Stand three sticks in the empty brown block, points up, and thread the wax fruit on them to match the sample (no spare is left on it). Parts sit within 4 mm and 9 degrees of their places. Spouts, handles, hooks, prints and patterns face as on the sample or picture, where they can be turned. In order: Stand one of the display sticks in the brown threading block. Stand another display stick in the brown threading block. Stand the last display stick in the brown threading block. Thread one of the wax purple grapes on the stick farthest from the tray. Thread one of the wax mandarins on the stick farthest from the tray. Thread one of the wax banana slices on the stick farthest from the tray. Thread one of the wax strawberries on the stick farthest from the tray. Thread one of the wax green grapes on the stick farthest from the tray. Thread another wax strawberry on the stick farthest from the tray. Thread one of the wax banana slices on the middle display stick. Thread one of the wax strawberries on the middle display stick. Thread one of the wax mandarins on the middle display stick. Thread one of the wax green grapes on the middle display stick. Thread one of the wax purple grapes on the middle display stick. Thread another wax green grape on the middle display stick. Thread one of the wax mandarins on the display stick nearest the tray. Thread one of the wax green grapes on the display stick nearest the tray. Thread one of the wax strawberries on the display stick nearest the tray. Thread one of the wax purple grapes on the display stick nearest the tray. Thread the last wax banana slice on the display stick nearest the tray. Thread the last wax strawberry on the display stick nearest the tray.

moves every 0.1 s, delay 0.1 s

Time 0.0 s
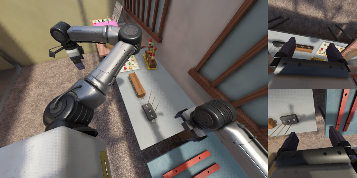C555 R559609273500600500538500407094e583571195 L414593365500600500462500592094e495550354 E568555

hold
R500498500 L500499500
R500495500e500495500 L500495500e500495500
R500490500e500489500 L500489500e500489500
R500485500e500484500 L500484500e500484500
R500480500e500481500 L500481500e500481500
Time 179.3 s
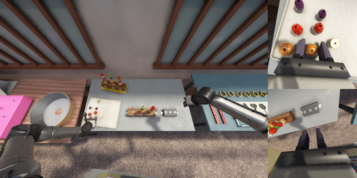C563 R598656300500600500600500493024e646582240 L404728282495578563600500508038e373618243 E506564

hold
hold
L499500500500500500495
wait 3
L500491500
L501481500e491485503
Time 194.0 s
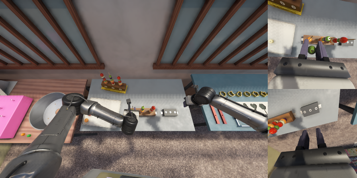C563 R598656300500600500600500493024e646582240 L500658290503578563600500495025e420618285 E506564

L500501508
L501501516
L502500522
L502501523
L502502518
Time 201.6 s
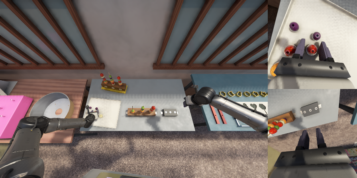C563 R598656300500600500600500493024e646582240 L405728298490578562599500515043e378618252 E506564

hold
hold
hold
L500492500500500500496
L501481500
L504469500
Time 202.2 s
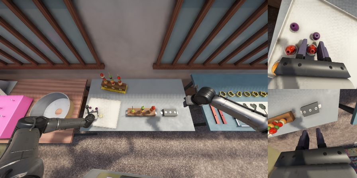C563 R598656300500600500600500493024e646582240 L405725298490578562599500515032e378617252 E506564

L510462500
L523463498500502500500
L536468496500503499500
L543472496500503499500e503494511
L545473496501503500500
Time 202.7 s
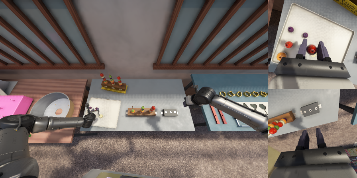C563 R598656300500600500600500493024e646582240 L417707297492578562599500513032e371608253 E506564

L545473496500503500500
L544473494500503500500
L544473495500503500500
L544474496500503500500
L544474496500503500500e520506519
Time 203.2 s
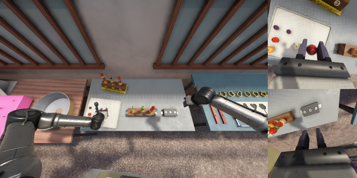C563 R598656300500600500600500493024e646582240 L441692295496578563600500507032e376608260 E506564

L544473495500502500500
L544473495500502500500
L545474495500503500500
L545473496500503500500
L544473496500503500500
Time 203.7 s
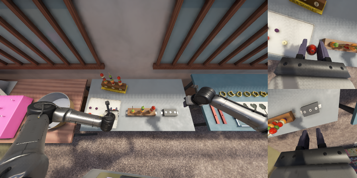C563 R598656300500600500600500493024e646582240 L465677293499578563600500502032e388612270 E506564

L544473495500503500500
L544474495500503500500e539505521
L543474495500503500500e541503520
L541474496500503500500
L535479496500502499500
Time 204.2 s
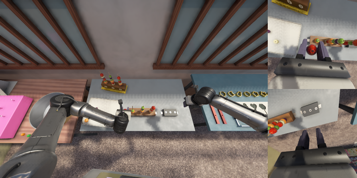C563 R598656300500600500600500493024e646582240 L489663291502578563600500496032e408616282 E506564

L526485497
L516493498500501500500
L509499499
L503502500
L500503500
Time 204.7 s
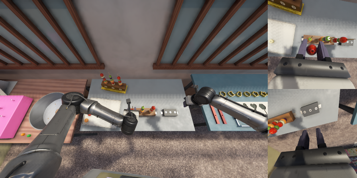C563 R598656300500600500600500493024e646582240 L500657290504578563600500494032e420617286 E506564

hold
L500501500
hold
hold
L501500508
L501500517
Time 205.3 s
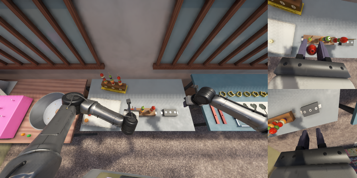C563 R598656300500600500600500493024e646582240 L500658290504578562600500494032e420617286 E506564

L502500523
L502501523
L501502517
L501503510
L500505504
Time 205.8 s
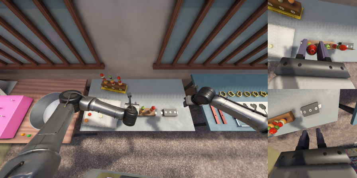C563 R598656300500600500600500493024e646582240 L500659301503578563600500494032e419614288 E506564

L500508500
L500515499
L500523499
L501534499
L500542500
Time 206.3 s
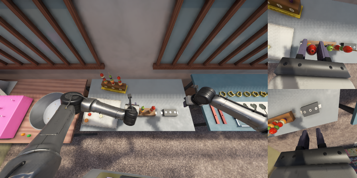C563 R598656300500600500600500493024e646582240 L500668301503578563600500494032e419616286 E506564

L500546500
L500547500
L500545499
L500540499
L500529500
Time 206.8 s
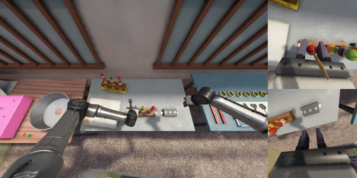C563 R598656300500600500600500493024e646582240 L501692301503578563600500494032e423626280 E506564

L500518500
L500508500
L500502500
hold
hold
L500500500500500500511
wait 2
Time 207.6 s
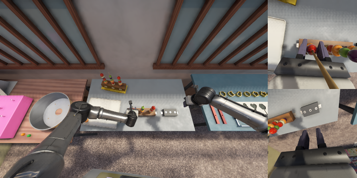C563 R598656300500600500600500493024e646582240 L501699301504578563600500494032e425629277 E506564

hold
hold
hold
L499499495
L498498487e499501499
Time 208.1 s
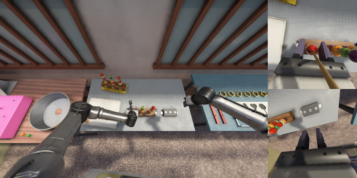C563 R598656300500600500600500493024e646582240 L501699301504578563600500494043e425630277 E506564

L497497475e497503496
L494496465
L485499464500500500492
L472502475500499500500
L460505489500498500500
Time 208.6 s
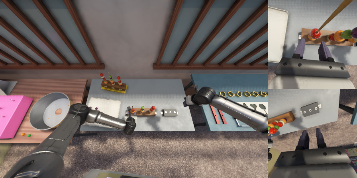C563 R598656300500600500600500493024e646582240 L498698287504578563600500494043e421632273 E506564

L452507500501498500500
L449509507500498500500
L449509512500498500500e462482495
L450508516500497500500e465480496
L450508518
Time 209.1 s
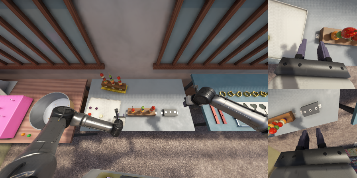C563 R598656300500600500600500493024e646582240 L472702286502578563600500498035e401626268 E506564

L450509517500498500500
L450509518500498500500
L451508519500498501500
L451508519500498500500
L451509518500497500500e480484492
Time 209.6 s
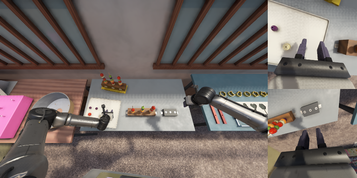C563 R598656300500600500600500493024e646582240 L445706295499578563600500502035e385616263 E506564

L451509517e483485493
L451508518500498500500e485487493
L451508518500498500500
L456508516500498500500
L464509513500498500500
